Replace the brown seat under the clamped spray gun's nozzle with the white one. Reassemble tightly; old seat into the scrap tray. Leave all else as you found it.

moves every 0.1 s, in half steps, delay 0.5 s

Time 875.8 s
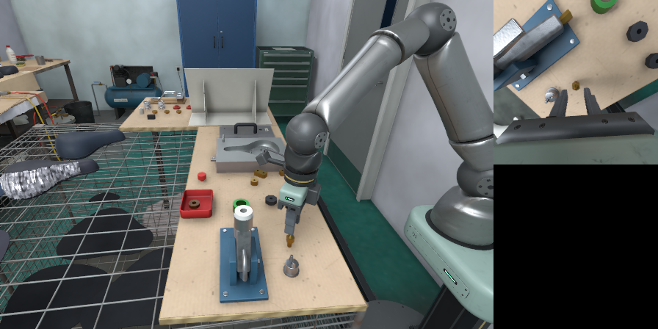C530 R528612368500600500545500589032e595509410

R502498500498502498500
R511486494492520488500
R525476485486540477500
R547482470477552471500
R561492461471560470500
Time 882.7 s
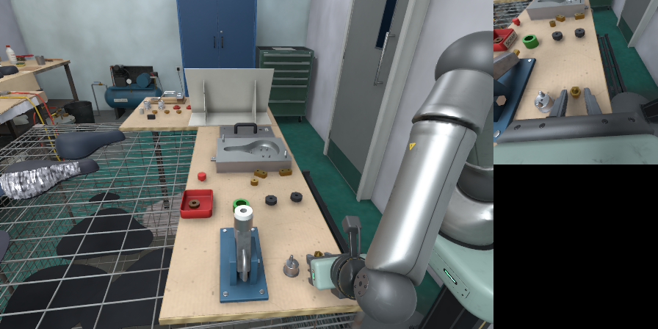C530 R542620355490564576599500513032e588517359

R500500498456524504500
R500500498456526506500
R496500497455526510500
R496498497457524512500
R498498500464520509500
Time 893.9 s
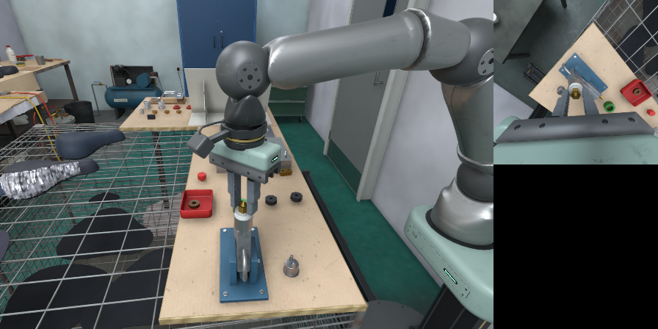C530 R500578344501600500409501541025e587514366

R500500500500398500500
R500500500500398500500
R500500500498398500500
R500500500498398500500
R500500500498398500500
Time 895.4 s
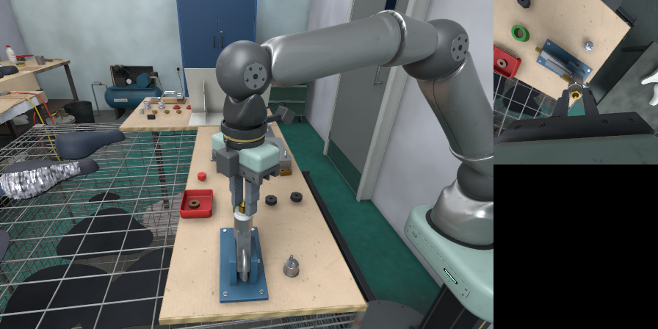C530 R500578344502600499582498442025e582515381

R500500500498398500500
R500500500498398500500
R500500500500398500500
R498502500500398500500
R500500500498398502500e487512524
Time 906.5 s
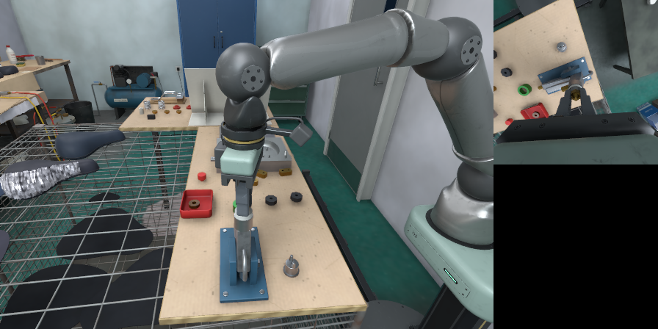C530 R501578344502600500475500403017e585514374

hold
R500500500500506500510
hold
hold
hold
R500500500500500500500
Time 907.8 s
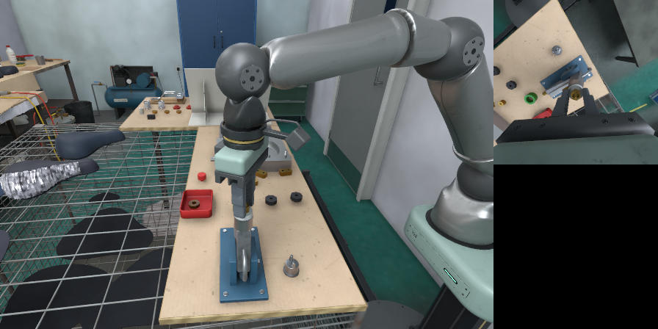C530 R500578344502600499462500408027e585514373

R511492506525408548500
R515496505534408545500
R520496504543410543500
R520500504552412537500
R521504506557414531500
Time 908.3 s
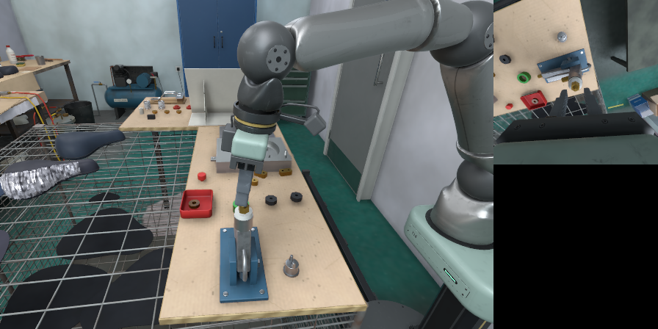C530 R500570344479598500506501400043e599503377

R524508505561414522500
R526512505566416517500
R531526506570420518500
R541544510572422518500
R543560508573424514500
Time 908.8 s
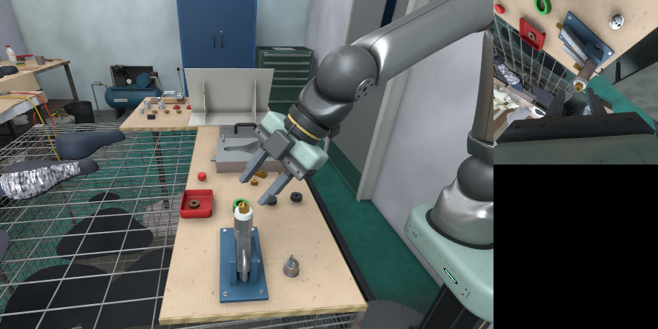C530 R505570346442581500569550448043e619494382

R539570508573428510500
R538576505575426504500
R537580507574426498500
R529580508565438500500
R519576506550452506500e451514499
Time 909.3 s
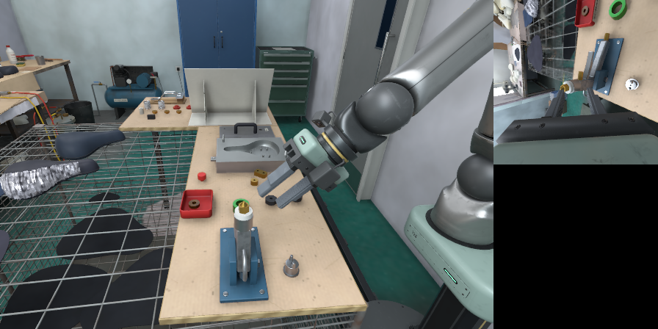C530 R514578348429570498562564546043e627492382

R512568502537462509500e442518505
R504560501523476509500e440520505
R501544496511488506500
R498522498
hold
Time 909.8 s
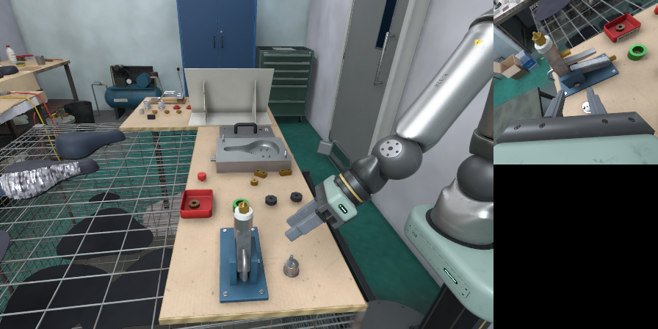C530 R524599350428569497510514599043e620494381

hold
R500524500
R502548500498500502500
R500550502
R500536500
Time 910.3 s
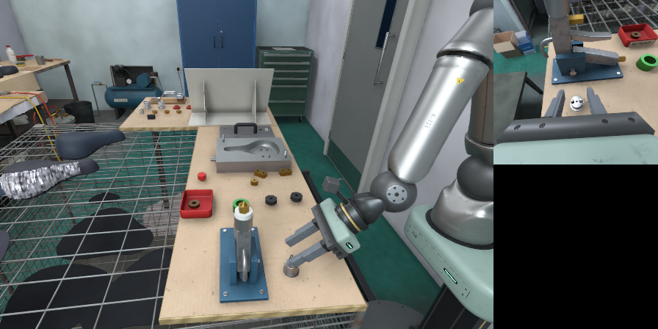C530 R525611350425566496494499600043e610497381

R502522498
R500508500
hold
hold
R500500500500500500481
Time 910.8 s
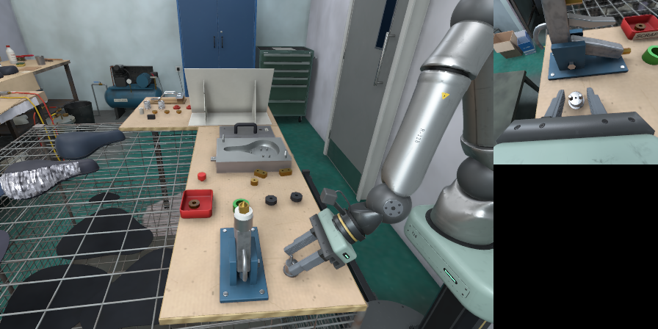C530 R525620350424565495494500600043e600502381

hold
hold
hold
R500500500500500500495
hold
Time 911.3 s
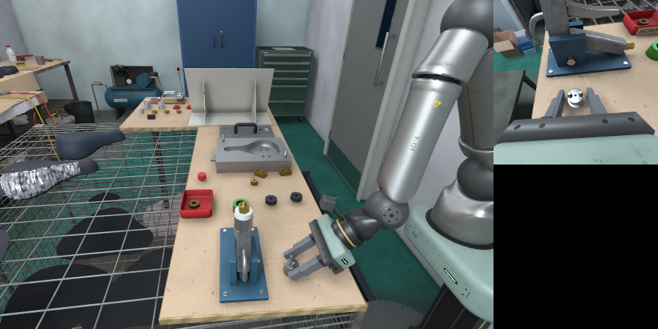C530 R525621350424565495494500600040e599503381

hold
R500476500
R500448500
R498422500
R492406498500502500500
R484398497500504500500
R476398495
R467400494500502500500
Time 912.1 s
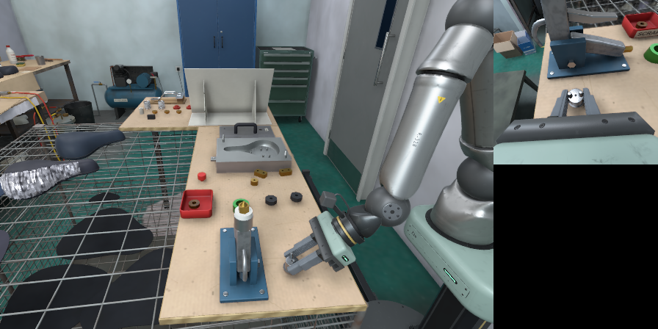C530 R525616350424565495494500600028e605500381

R465400493500504500500
R461402492
R459406490500502500500
R443420489500504500500
R429444486
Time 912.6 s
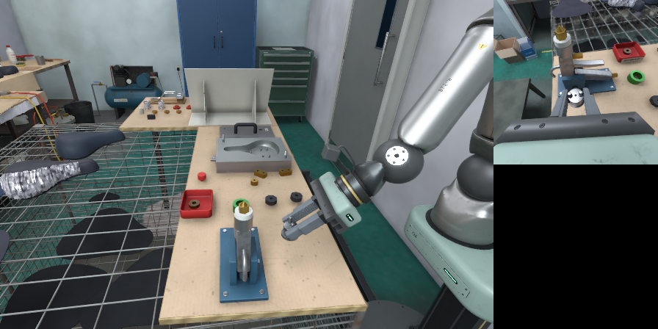C530 R520589349424565497496500600028e626492382

R432488485500502500500
R449524488
R473532495
R492522498
R502510500
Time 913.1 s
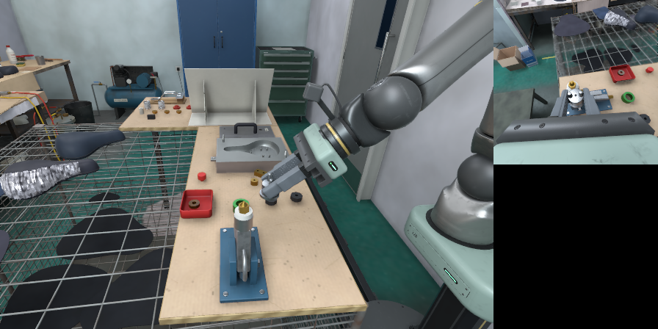C530 R505566346424565499499500600028e625492382

hold
hold
hold
hold
hold
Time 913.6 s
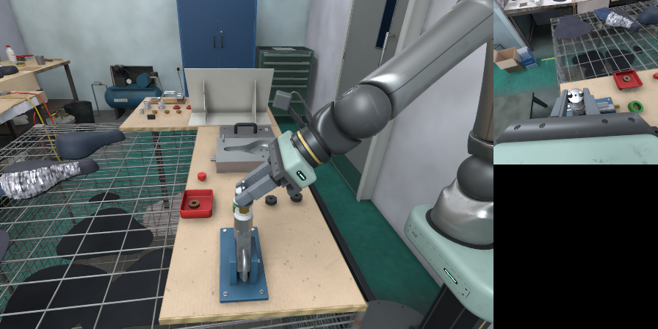C530 R498571344424565500500500600028e616495380

hold
R500502500
R500502500502502500500
R500504500
R500508500
R500510500
R500512500
R502512500
R502512502
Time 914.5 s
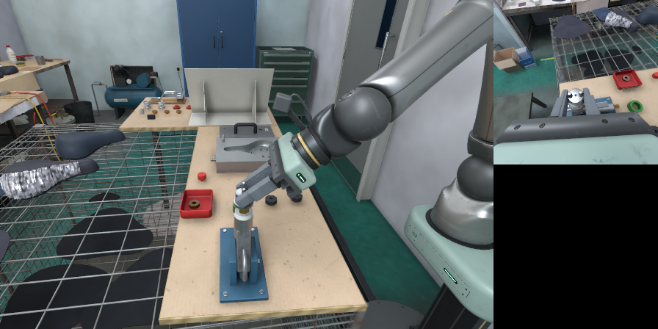C530 R498572344424565501501499600028e616495380

R500510500
R500506500
hold
hold
hold
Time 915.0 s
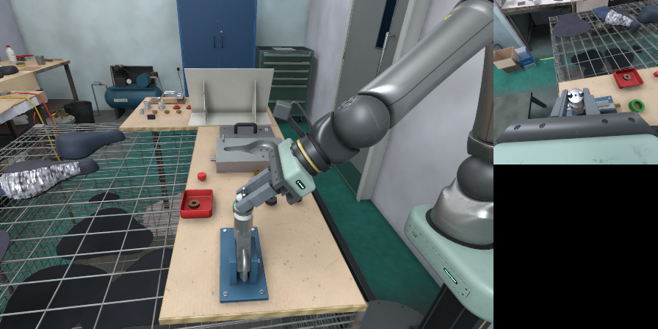C530 R498575344424565501501499600028e615495379

R500502500500500498510
R500502500500500498509
R498500500500500500500
hold
hold
hold
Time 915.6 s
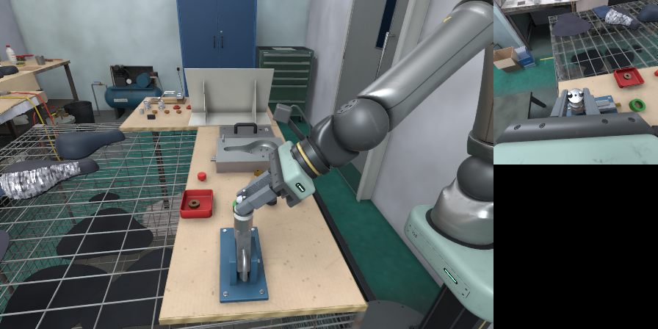C530 R498575344424565501501499600029e615495379

R500476500
R500452502500502500500
R501434506497506493500
R502432513494510487523
R499458547494514480500
R497490581492516476500
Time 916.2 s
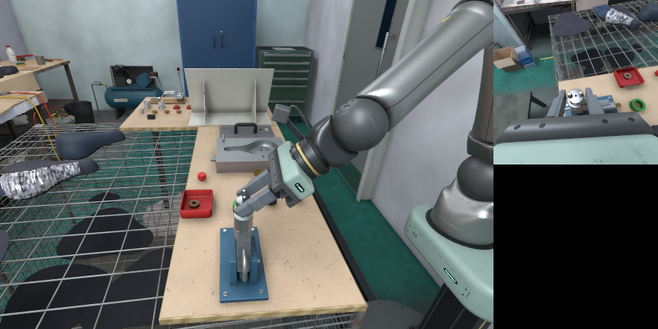C530 R498575344424565501501499600037e615495380

R493512597490518476500
R495522599490518476500
R495530597492518476500
R496536595492520476500
R497544589490522476500
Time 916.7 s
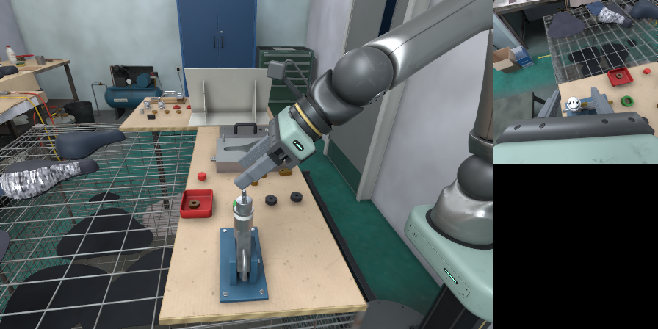C530 R498561352433574505510503599060e617494385

R498550583490522476500
R498558575490522476500
R500562565490522476500
R500570553490522476500
R502576543492522476500
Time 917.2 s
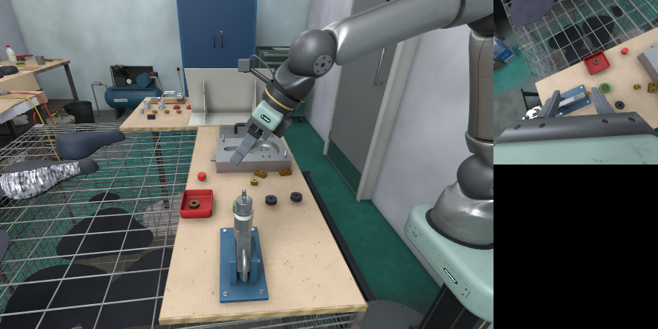C530 R497569378453588508529507595060e610497392

R504584533492520476500
R504590523490522476500
R503594515490522478500
R505594507492520478500
R506574503495514485500
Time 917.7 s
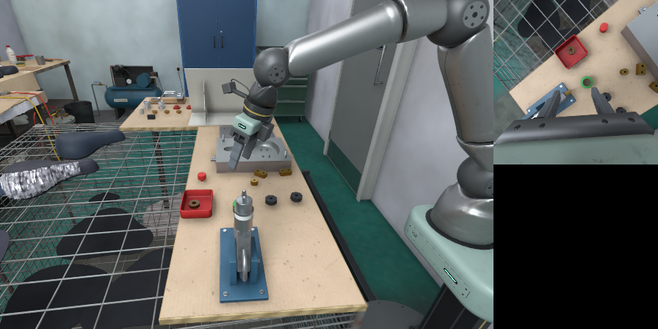C530 R497586397476597507550506586060e596505399

R502552498497506493500
R502524498
R500508500
hold
hold
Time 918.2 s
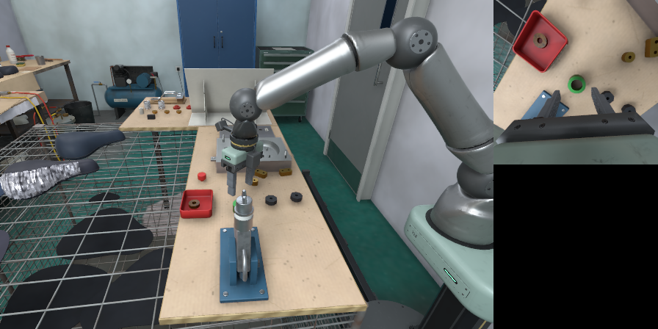C530 R498611401499600501567500575060e581518404

R500518500
R500536500498502500500
R498538500
R500528500
R500516500
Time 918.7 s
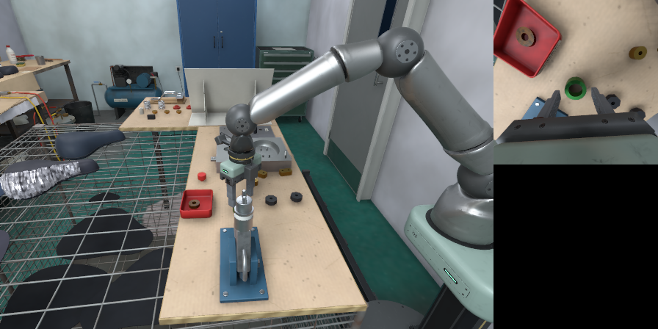C530 R498616401500600501568499574060e580519404

R500504500
hold
hold
R500500500500500500477
hold
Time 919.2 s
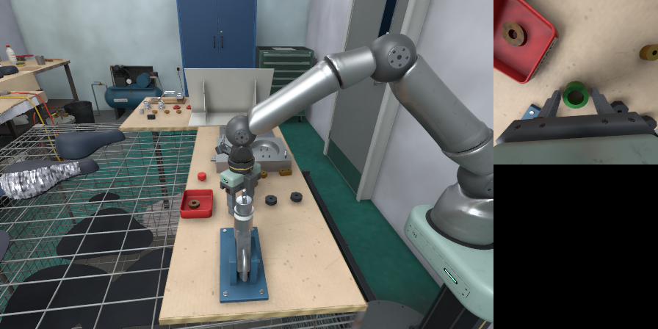C530 R498624401500600500568500573060e577522405

hold
hold
hold
hold
R500474500
R500446500500496500500
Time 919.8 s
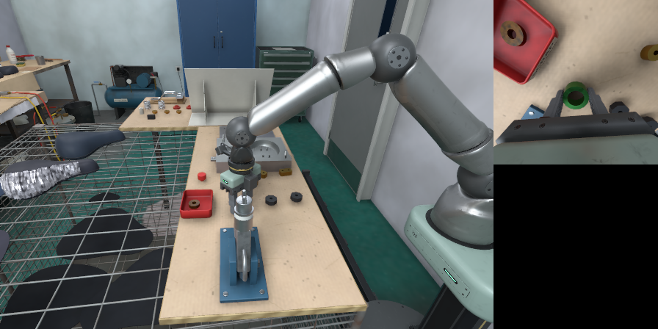C530 R498624401500600500568500573046e577522405

R500420498500486500500
R499404494500478500500
R500396488500472500500
R500396478500470500500
R501400465500468500500
R501404451500468500500
R502412439500468500500
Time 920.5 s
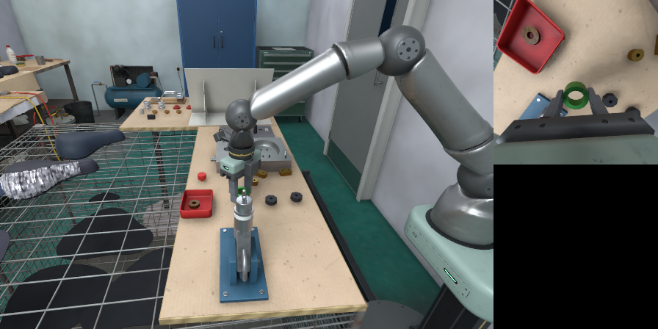C530 R498607401500600500561500579046e582516404

R502422429500466500500
R503432419500468498500
R503442413500470498500
R502452405500470500500
R505460401500470500500
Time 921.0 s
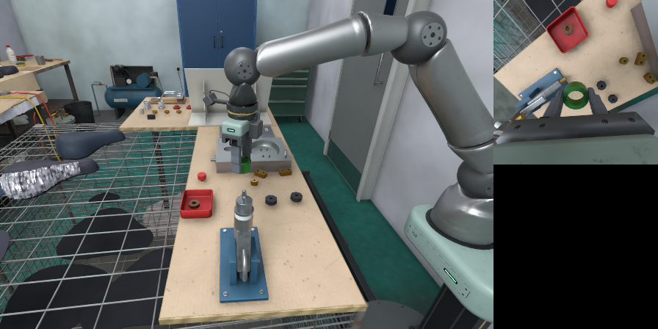C530 R498580390500600500534500594046e588511400

R506470397500472500500
R503484399500474500500
R503510413500472500500
R501534433498474500500
R501550465498484500500
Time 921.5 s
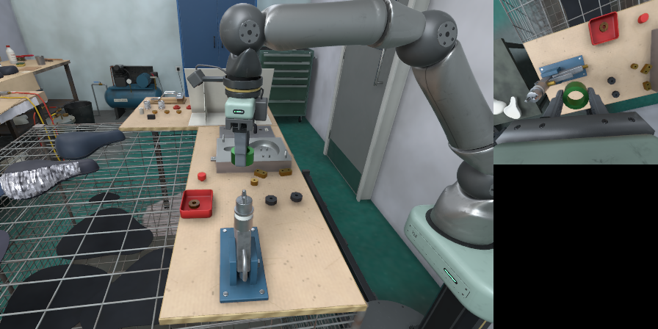C530 R499564365500600500504500600046e586512391

R500554490
R500542500
R500526502
R502512502
hold
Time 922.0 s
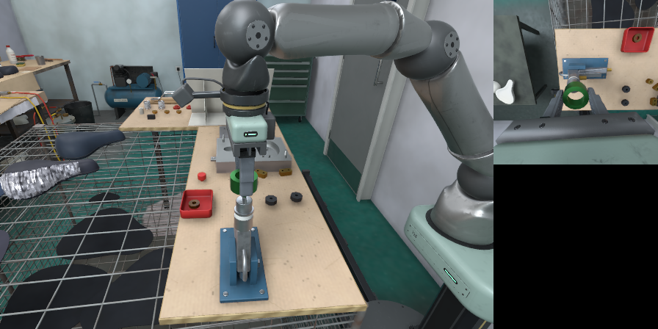C530 R500569344501600500482500598046e582516383

hold
hold
hold
hold
hold
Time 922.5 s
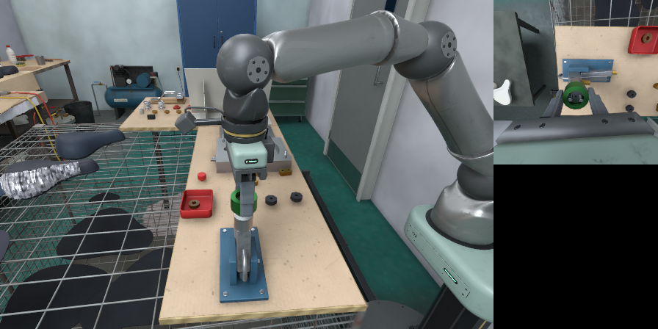C530 R500576344500600500482500598046e582516384

hold
R500502500
R500506500
R500508500
R500510500
R500512500
R500512500
R500510500
R500510500
R498510500
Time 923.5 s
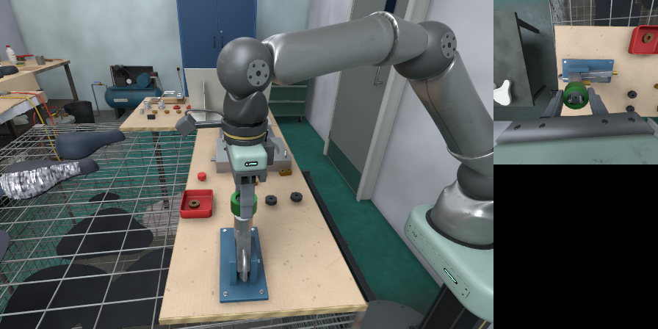C530 R500577344500600500482500598046e581516384

R500510498
R500506500
R500502500
hold
hold
